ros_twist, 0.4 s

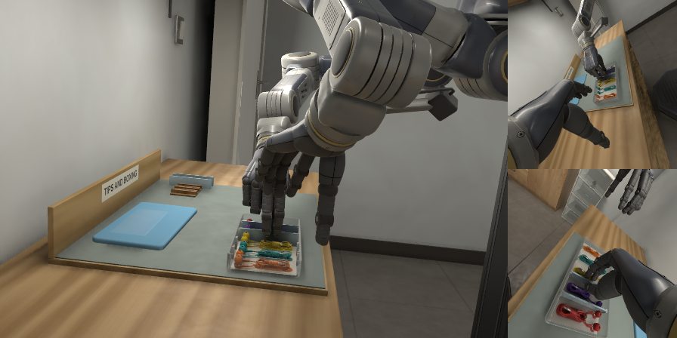R 395 174 44, -1 8 -100, 3 100 8, 8, tips 15 35 124, 24 58 125, 6 58 125, -10 41 61, -22 40 55. L 349 394 145, 8 -18 -98, -40 89 -20, 96, tips 15 12 123, 21 -106 124, 4 -106 125, -13 -107 122, -28 -104 102. Base. Camera 359 977 313, 9 -97 -21, -99 -11 8

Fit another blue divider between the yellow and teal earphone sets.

right_twist: {linear: {x: 0.000, y: 0.000, z: 0.014}, angular: {x: 0.00, y: 0.00, z: 0.00}}
right_gripper: {position: 0.008}
right_thumb: {thumb_x: 0.000, thumb_y: 0.000, thumb_z: 0.000}
right_index: {index_x: 0.000, index_y: 0.000, index_z: 0.000}
right_middle: {middle_x: 0.000, middle_y: 0.000, middle_z: 0.000}
right_ring: {ring_x: 0.000, ring_y: 0.000, ring_z: 0.003}
right_little: {little_x: -0.001, little_y: 0.001, little_z: 0.007}
left_twist: {linear: {x: 0.000, y: 0.000, z: 0.000}, angular: {x: 0.00, y: 0.00, z: 0.00}}
left_gripper: {position: 0.096}
left_thumb: {thumb_x: 0.000, thumb_y: 0.000, thumb_z: 0.000}
left_index: {index_x: 0.000, index_y: 0.000, index_z: 0.000}
left_middle: {middle_x: 0.000, middle_y: 0.000, middle_z: 0.000}
left_ring: {ring_x: 0.000, ring_y: 0.000, ring_z: 0.000}
left_little: {little_x: 0.000, little_y: 0.000, little_z: 0.000}
cmd_vel: {linear: {x: 0.000, y: 0.000}, angular: {z: 0.000}}
